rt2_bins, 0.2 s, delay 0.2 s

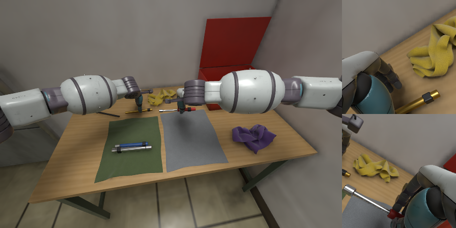R 710 -182 936, 13 -2 -99, 98 -15 13, 12, tips 22 41 153, 30 73 154, 6 74 154. L 880 46 846, 0 0 -100, -100 -3 0, 59, tips 21 -20 153, 30 -98 155, 6 -102 154. Base. Head -12 45. Camera 206 -17 1421, 69 -15 -71, -21 -98 0

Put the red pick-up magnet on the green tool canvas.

0 109 149 126 127 121 128 255 128 128 128 128 128 128 128 128 128 128 123 129 128 128 129 181 128 126 128 128 129 128 128 131 128 128 128 128 128 128
